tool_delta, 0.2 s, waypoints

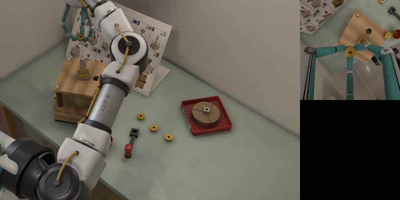R -177 965 1166, 0 100 -1, -14 -1 -99, 22, tips 0 -17 198, 16 8 199, -15 9 199. Camera 1272, 5 74 67, 100 -7 0

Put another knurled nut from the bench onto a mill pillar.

R448491530501499467485t500511496i484490494m516491494
